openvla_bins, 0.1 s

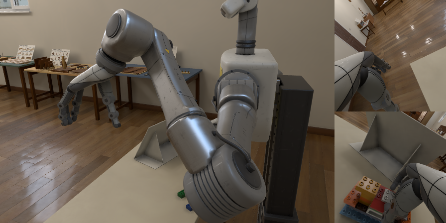R 276 176 1831, -5 97 22, -91 -14 40, 20, tips 15 25 122, 17 76 124, 7 47 79, -11 44 71. L -177 19 680, 2 94 35, 97 7 -23, 104, tips 9 10 133, 25 -112 135, 6 -113 135, -11 -113 131. Base. Camera 917, -2 -94 -34

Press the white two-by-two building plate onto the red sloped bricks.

128 123 126 128 128 128 50 128 128 128 128 128 128 128 128 129 128 128 128 128 128 128 128 128 128 255 128 128 128 128 128 128 128 128 128 128 128 128 128 128 128
